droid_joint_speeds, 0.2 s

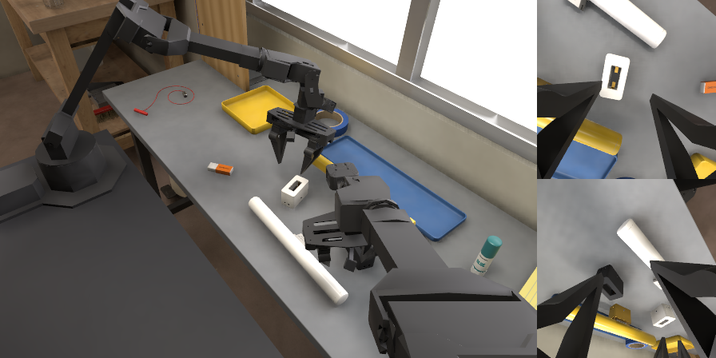R joints 53 26 90 -2 53 -5, 360 -79 90, 13 14 -98, -86 52 -4, 56. L joints 33 39 70 11 81 46, 449 177 86, -23 -7 -97, -28 96 0, 58. Camera 0 -352 677, 43 60 -68, 80 -60 -1

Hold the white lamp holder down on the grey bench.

[0.11, -0.02, 0.37, 0.00, -0.56, -0.93, 0.14, 0.12, 0.26, -0.27, 0.08, 0.02, 0.26, 0.12]
